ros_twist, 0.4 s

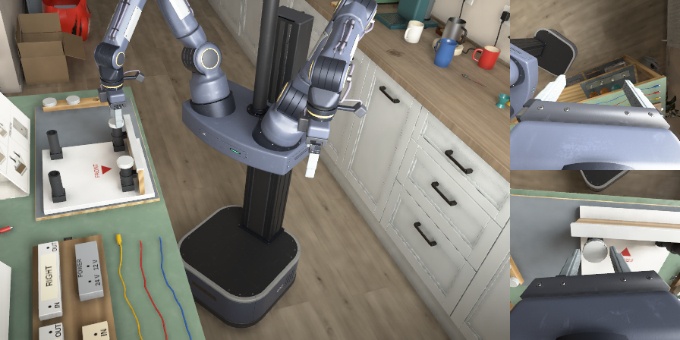R 380 -285 990, 0 -1 -100, 42 91 -1, 55. L 355 416 1196, 0 0 -100, 87 50 0, 110. Base. Camera 1200 806 1879, -65 -42 -63, -60 79 9

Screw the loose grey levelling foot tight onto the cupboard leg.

right_twist: {linear: {x: 0.000, y: -0.001, z: -0.001}, angular: {x: 0.00, y: 0.00, z: 0.00}}
right_gripper: {position: 0.051}
left_twist: {linear: {x: 0.000, y: 0.000, z: 0.000}, angular: {x: 0.00, y: 0.00, z: 0.00}}
left_gripper: {position: 0.110}
cmd_vel: {linear: {x: 0.000, y: 0.000}, angular: {z: 0.000}}
